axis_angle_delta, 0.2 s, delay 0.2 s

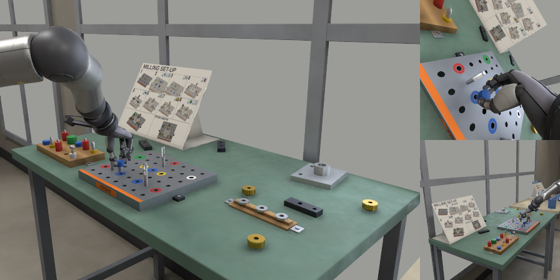R 494 -235 63, 0 0 -100, 100 0 0, 17, tips 13 24 104, 20 53 105, 5 54 105, -8 36 47. Base. Camera -259 -967 421, 83 49 -28, 51 -86 0

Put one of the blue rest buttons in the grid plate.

position: 0.1 0.2 -1.0; rotation: 0.46 0.84 -0.28 0.1; gripper: 0.2; thumb: 0.1 1.3 -0.4; index: -0.1 -0.6 -0.2; middle: 0.0 -0.7 -0.3; ring: 0.0 0.0 0.0
base: 0.0 0.0 0.0
